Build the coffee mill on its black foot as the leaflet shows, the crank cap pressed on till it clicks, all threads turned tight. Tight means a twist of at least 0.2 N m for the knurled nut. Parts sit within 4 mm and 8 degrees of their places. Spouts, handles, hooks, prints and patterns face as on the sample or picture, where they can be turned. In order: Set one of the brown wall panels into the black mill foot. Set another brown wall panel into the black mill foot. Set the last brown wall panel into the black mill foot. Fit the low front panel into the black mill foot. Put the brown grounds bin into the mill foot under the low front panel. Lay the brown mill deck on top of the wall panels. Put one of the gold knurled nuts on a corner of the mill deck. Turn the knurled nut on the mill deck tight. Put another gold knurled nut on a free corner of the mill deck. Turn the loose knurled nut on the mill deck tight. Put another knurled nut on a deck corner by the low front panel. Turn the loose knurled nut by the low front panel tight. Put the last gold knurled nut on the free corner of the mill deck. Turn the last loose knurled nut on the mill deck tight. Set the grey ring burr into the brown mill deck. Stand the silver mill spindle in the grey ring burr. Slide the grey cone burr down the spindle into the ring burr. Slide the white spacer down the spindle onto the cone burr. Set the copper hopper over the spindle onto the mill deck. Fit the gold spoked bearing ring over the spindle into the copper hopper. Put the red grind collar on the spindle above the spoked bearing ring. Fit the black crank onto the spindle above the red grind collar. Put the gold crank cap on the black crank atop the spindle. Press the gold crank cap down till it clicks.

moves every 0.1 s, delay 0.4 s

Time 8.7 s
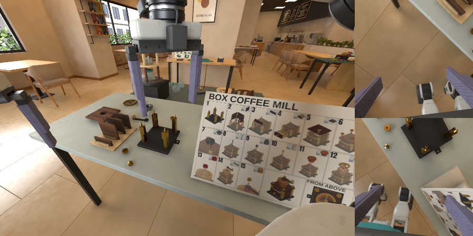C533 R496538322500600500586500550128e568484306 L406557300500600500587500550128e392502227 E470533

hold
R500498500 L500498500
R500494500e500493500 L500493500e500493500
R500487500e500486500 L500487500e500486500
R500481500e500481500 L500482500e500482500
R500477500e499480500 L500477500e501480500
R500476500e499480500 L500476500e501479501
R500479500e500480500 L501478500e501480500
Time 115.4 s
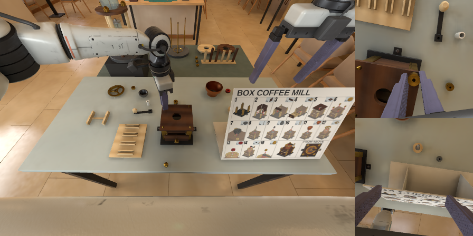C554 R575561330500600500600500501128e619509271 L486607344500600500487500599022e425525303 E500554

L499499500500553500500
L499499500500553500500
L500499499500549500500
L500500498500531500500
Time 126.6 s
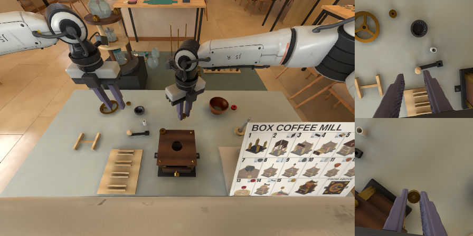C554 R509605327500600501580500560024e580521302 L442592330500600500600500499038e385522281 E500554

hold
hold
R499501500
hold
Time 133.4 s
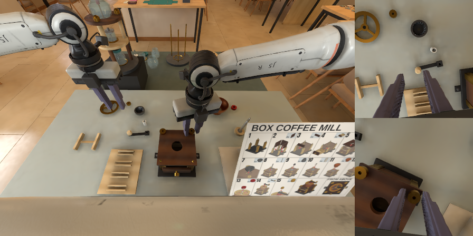C554 R514606310499600500588501547033e586520300 L442592330500600500600500499038e385522281 E500554

R500500500500490500500
hold
R500500500500500500500
hold
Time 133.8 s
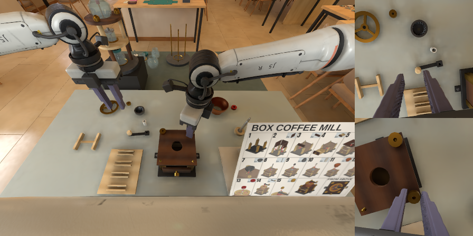C554 R514606310500600500531500595023e586521300 L442592330500600500600500499038e385522281 E500554

hold
R500500500500523500500
R500500500500547500500e500494499
R500500500500554500500
R500500500500554500500
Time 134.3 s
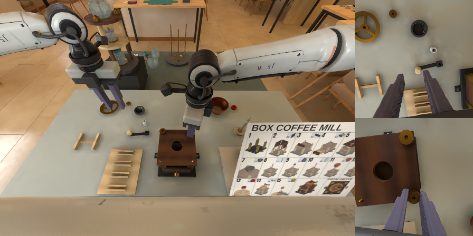C554 R514606310500600500527500596022e586521300 L442592330500600500600500499038e385522281 E500554

R500500500500554500500
R500500500500554500500
R500500500500555500500e497494500
R500500500500555500500
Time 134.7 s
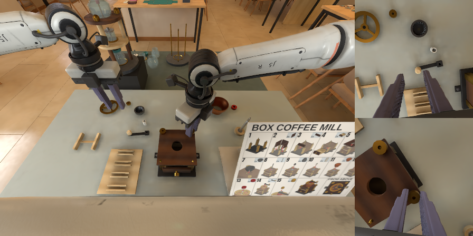C554 R514605310500600500581500559022e586519300 L442592330500600500600500499038e385522281 E500554

R500500500500554500500
R500500500500554500500
R500500500500555500500e498493499
R500500500500554500500
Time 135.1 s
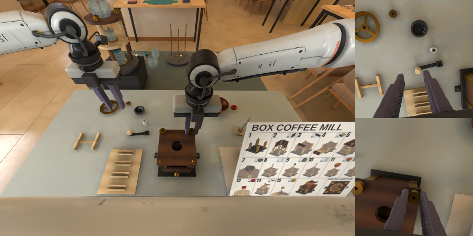C554 R514606310500600500598500480022e585518300 L442592330500600500600500499038e385522281 E500554

R500500500500554500500
R500500500500555500500
R500500500500555500500e497492499
R500500500500554500500
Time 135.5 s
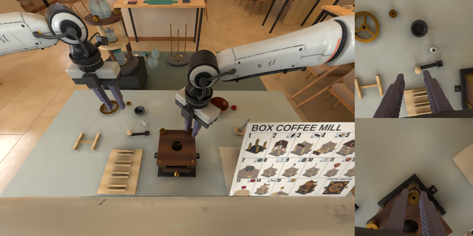C554 R514606310500600500551500414022e584516299 L442592330500600500600500499038e385522281 E500554

R500500500500554500500
R500500500500554500500
R500500500500554500500e496490498
R500500500500555500500
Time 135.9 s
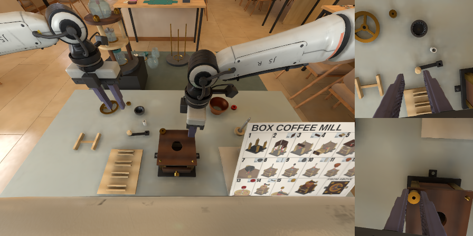C554 R514606310500600500470500405022e583513299 L442592330500600500600500499038e385522281 E500554

R500500500500555500500
R500500500500554500500
R500500500500554500500
R500499500500554500500
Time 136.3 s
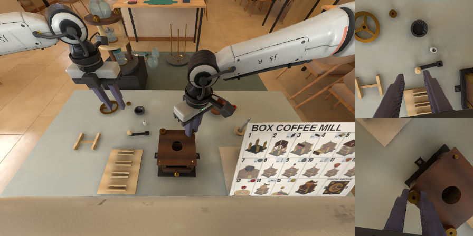C554 R514606310500600500409500458022e582510298 L442592330500600500600500499038e385522281 E500554

R500499500500554500500e494488497
R500499500500555500511
R500499500500555500500
R500499500500547500500
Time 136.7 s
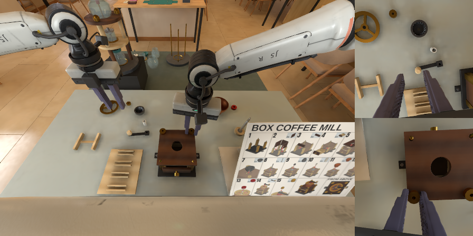C554 R514606310500600500408500539022e581507298 L442592330500600500600500499038e385522281 E500554

R500500500500508500500
R500501500500466500500
R500501500500449500500
R500500500500446500500
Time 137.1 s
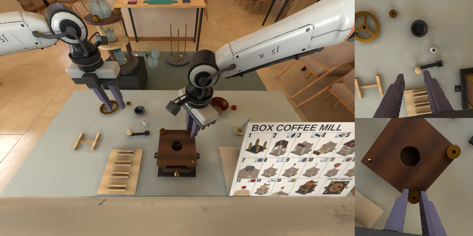C554 R514606310500600500467500594033e578502296 L442592330500600500600500499038e385522281 E500554

R500500500500445500500
R500501500500445500500e502507502
R500500500500446500500
R500500500500446500500
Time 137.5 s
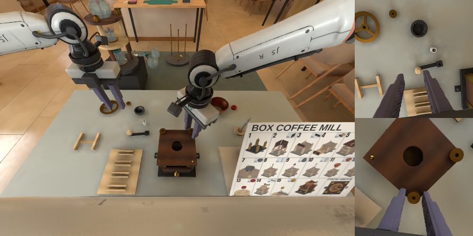C554 R514606310500600500428500569033e581506297 L442592330500600500600500499038e385522281 E500554

R500500500500446500500
R500500500500446500500
R500500500501445500500e502505501
R500500500500445500500
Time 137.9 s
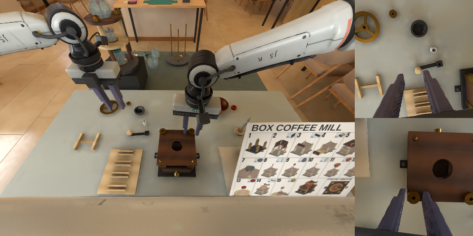C554 R514606310500600499400500492033e582510298 L442592330500600500600500499038e385522281 E500554

R500500500500446500500
R500500500500446500500
R500500500500446500500e502504500
R500500500500446500500
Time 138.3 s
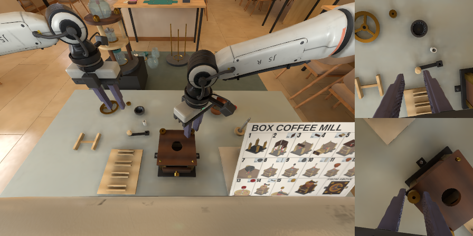C554 R514606310501600500440501420033e583513299 L442592330500600500600500499038e385522281 E500554

R500500500500446500500
R500500500500446500500
R500500500500446500500e501502500
R500500500500445500500
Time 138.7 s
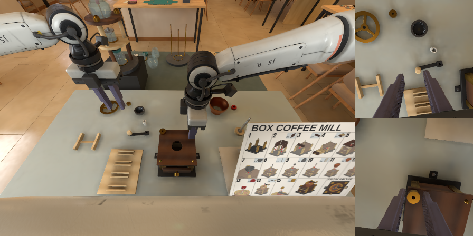C554 R514606310500600501518501402033e584515299 L442592330500600500600500499038e385522281 E500554

R500500500500445499500
R500500500500446499500
R500500500500446500500
R500500500500446500500e501501500
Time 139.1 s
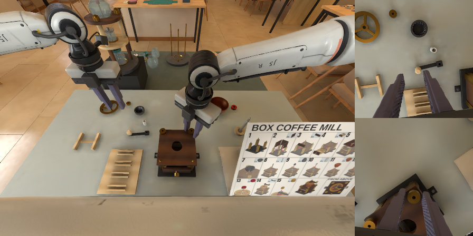C554 R514606310500600501585501448033e585517299 L442592330500600500600500499038e385522281 E500554

R500501500500446500500
R500500500500445500467
R500500500500445500500
R500500500500450500500
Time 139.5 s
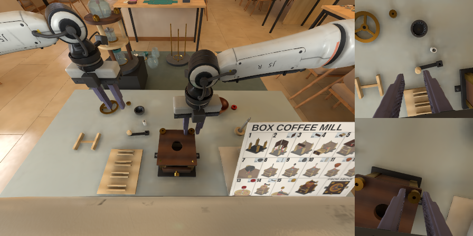C554 R514606310499600500596500528033e586519300 L442592330500600500600500499038e385522281 E500554

R500500500500469500500
hold
hold
hold
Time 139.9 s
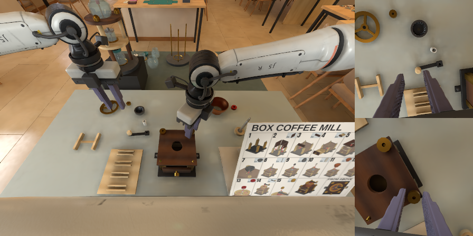C554 R513606310499600500544501590033e587522300 L442592330500600500600500499038e385522281 E500554

hold
hold
hold
hold
R499500499
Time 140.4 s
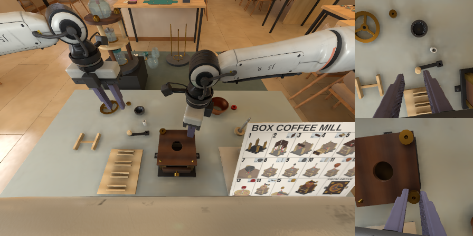C554 R514606310499600500527500596022e587522300 L442592330500600500600500499038e385522281 E500554

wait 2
R499500499500523500500e498495500
R499500499500546500500
R499500499500554500500
R499500499500554500500
R499500499500554500500e496494500
R499500499500555500500
R499500499500555500500
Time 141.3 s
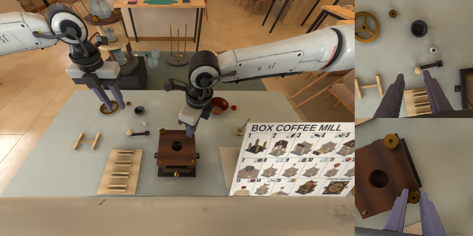C554 R514606310499600500566500575022e586521300 L442592330500600500600500499038e385522281 E500554

R499500499500555500500
R499500499500555500500e497494500
R499500499500555500500
R499500499500555501500
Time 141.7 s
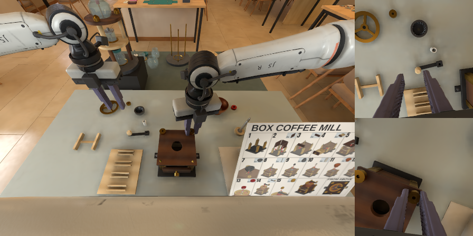C554 R514606310500600501600500501022e585519300 L442592330500600500600500499038e385522281 E500554

R499500499500555501500e498494499
R499500499500555501500
R499500499500555500500
R499500499500554500500
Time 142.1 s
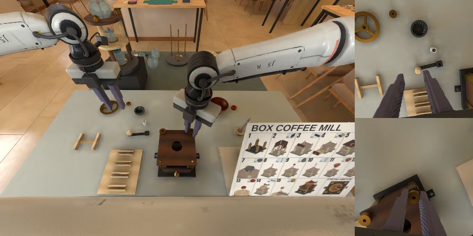C554 R514606310501600501568500426022e585517300 L442592330500600500600500499038e385522281 E500554

R499500499500554501500e498491498
R499500499500555501500
R499500499500555500500
R499500499500555500500
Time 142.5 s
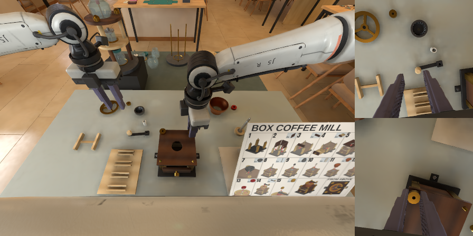C554 R514606310501600500491500400022e583515299 L442592330500600500600500499038e385522281 E500554

R499500499500555500500
R499500499500554500500
R499500499500554500500e496490498
R499500499500554500500
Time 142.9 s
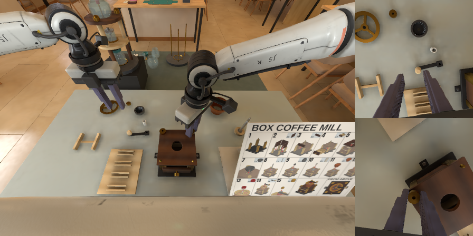C554 R514606310500600500420500440022e582511299 L442592330500600500600500499038e385522281 E500554

R499500499500555500500
R499500499500555500500
R499500499500554500511
R499500499500554500500
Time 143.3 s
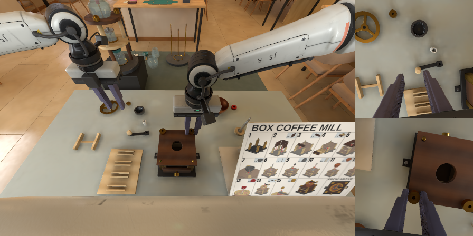C554 R514606310500600499402500520022e581508298 L442592330500600500600500499038e385522281 E500554

R499500499500547500500e494488497
R499500499500508500500
R499500499500467500500
R500500500500449500500
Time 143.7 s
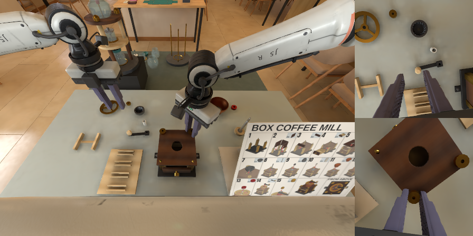C554 R514606310500600499449500586022e579504297 L442592330500600500600500499038e385522281 E500554

R501500501500446500500
R500500500500446500500
R500500500501445500500
R501501500500445500500e504506501
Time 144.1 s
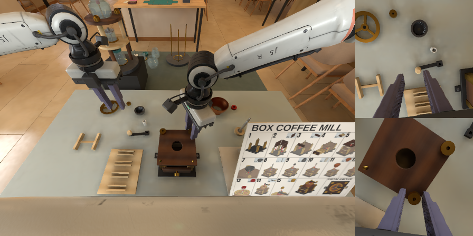C554 R513606309500600499443501582033e580506298 L442592330500600500600500499038e385522281 E500554

R500500500500446500500
R500500500500446500500
R500500500500446500500
R500500501500446500500
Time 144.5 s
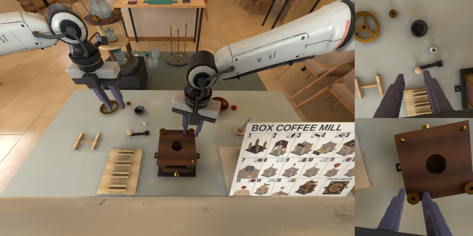C554 R513606309500600500401500512033e582509298 L442592330500600500600500499038e385522281 E500554

R500501500500446500500e501505501
R500500500500446500500
R500500500500445500500
R500500500500445500500
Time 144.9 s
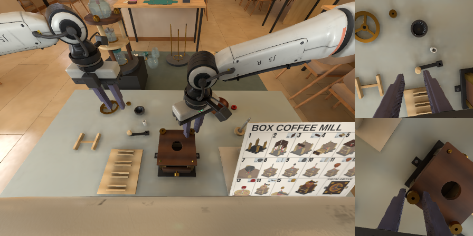C554 R513606309501600500424500435033e583513299 L442592330500600500600500499038e385522281 E500554

R500500500500446500500e501502500
R500500500500446500500
R500500500500446500500
R500500500500446499500
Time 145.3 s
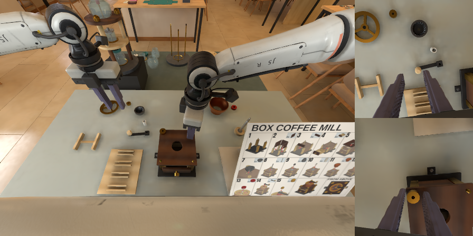C554 R513606310500600500498500400033e584516299 L442592330500600500600500499038e385522281 E500554

R500500500500445499500
R500500500500445500500e501503500
R500500500500446500500
R500500500500446500500
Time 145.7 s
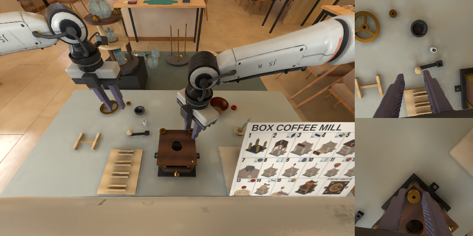C554 R514606310500600501572501431033e585518300 L442592330500600500600500499038e385522281 E500554

R500500500500446500500
R500500500500446500500e501501500
R500500500500446499467
R500500500500446499500
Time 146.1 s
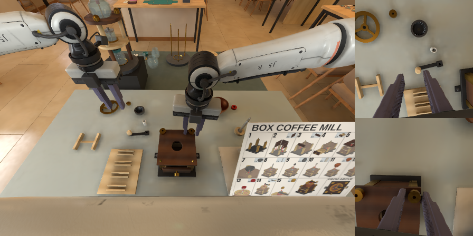C554 R513606310500600501600500508033e586519300 L442592330500600500600500499038e385522281 E500554

R500501500500449500500
R500500500500469500500
R499500499500489500500
hold
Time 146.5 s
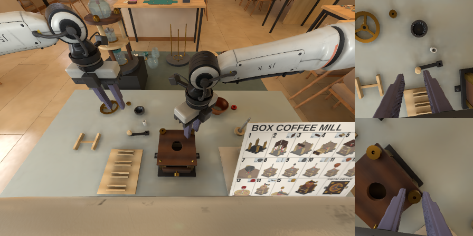C554 R513606310500600500561500579033e586521300 L442592330500600500600500499038e385522281 E500554

hold
hold
hold
R499500499500524500500
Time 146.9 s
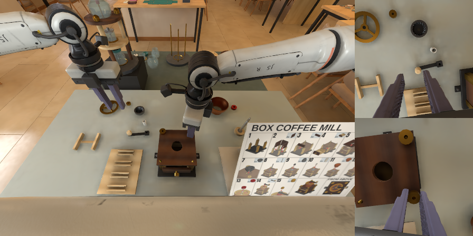C554 R514606310500600500526500596022e586522300 L442592330500600500600500499038e385522281 E500554

R499500499500547500500e498495500
R499500499500554501500
R499500499500555501500
R499500499500556500500e498495500
R499500499500555500500
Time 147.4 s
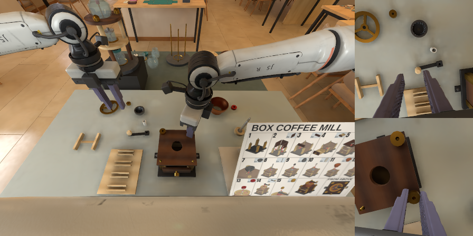C554 R513606310500600500558500582022e586521300 L442592330500600500600500499038e385522281 E500554

R499500499500555500500
R499500499500555501500e498494499
R499500499500555501500
R499500499500555500500
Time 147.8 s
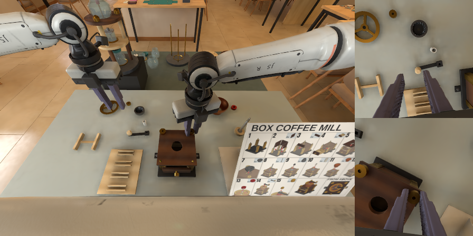C554 R514607310500600501599500512022e585520300 L442592330500600500600500499038e385522281 E500554

R499500499500555501500
R499500499500554501500e499494499
R499500499500554501500
R499499499500555501500
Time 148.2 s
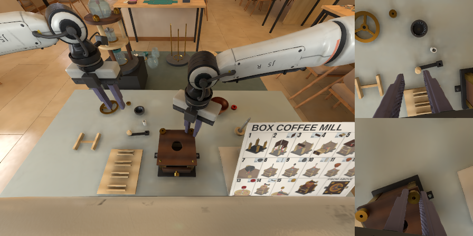C554 R514606310501600501575500434022e585517300 L442592330500600500600500499038e385522281 E500554

R499499499500555501500
R499499499500554500500e498493499
R499499499500554500500
R499499499500555500500
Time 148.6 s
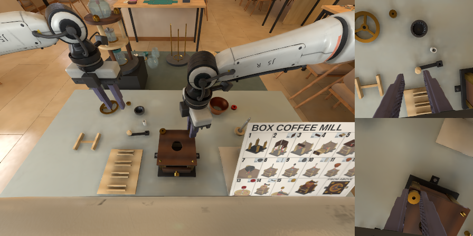C554 R514606310501600500501500400022e584515299 L442592330500600500600500499038e385522281 E500554

R499499499500555500500e498492499
R499499499500554500500
R499499499500554500500
R499499499501555500500
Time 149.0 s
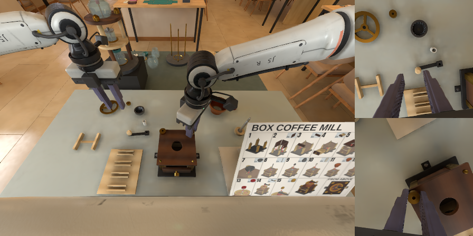C554 R514606310501600500426500432022e583513299 L442592330500600500600500499038e385522281 E500554

R499499499501555500500e496489497
R499499499500554500500
R499499499500554500500
R499499499500554500511
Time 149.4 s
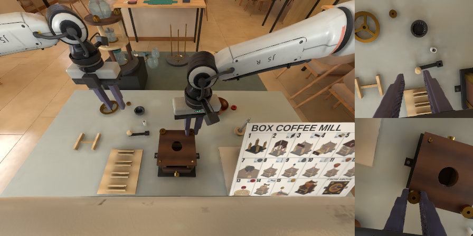C554 R514607310500600500400500510022e582510298 L442593330500600500600500499038e385522281 E500554

R499499499500554501500e495488497
R499499499500547501500
R499499499500510500500
R499499499500470500500
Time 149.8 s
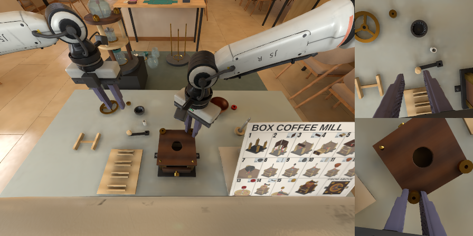C554 R514606310500600500440500580022e580506297 L442592330500600500600500499038e385522281 E500554

R501500500500452500500
R501501500500449500500
R500501500500449500500
R500500500500449500500
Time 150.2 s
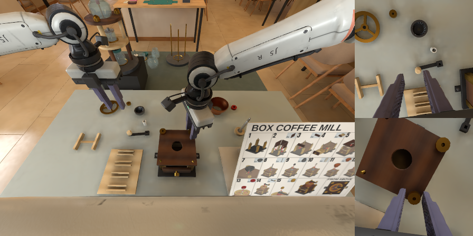C554 R513606309500600500454500589033e579505297 L442592330500600500600500499038e385522281 E500554

R500500501500449500500e502505501
R500500500500449500500
R500500500500449500500
R500500500500448500500
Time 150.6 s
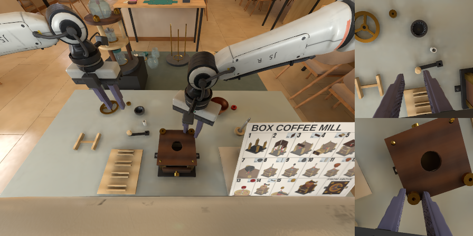C554 R514607309500600500405500530033e582509298 L442592330500600500600500499038e385522281 E500554

R500500501500448500500
R500500500500449500500e501505501
R500500500500449500500
R500500500500449500500
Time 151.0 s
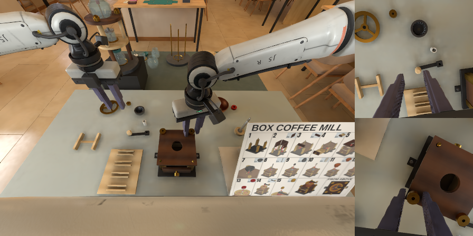C554 R513606310500600500412500453033e583512299 L442592330500600500600500499038e385522281 E500554

R500500500500449500500
R500500500500449500500e502503500
R500500500500449500500
R500500500500449500500
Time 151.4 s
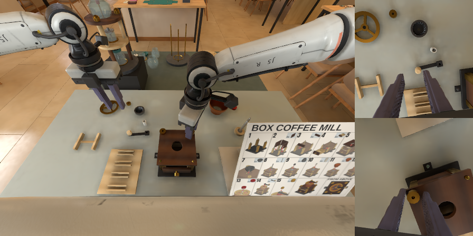C554 R513606310501600500471500404033e584515299 L442592330500600500600500499038e385522281 E500554

R500500500500449500500
R500500500500449500500e501501500
R500500500500449500500
R500500500500449500500
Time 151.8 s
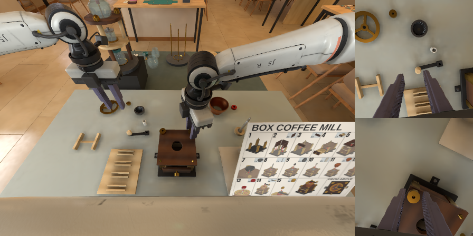C554 R513606310500600501547500412033e585517299 L442592330500600500600500499038e385522281 E500554

R500500500500449500500
R500500500500449499467
R500500500500449499500e499503501
R500500500500457500500
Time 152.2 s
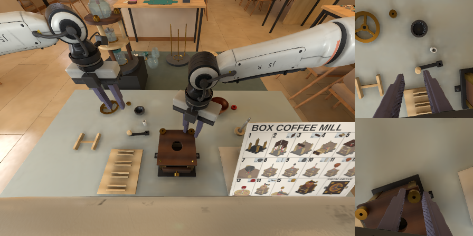C554 R513606310499600501596501471033e586518300 L442592330500600500600500499038e385522281 E500554

R499500500500494501500
R499500500500533500500e498496500
R499500500500550500500
R499500500500554501500
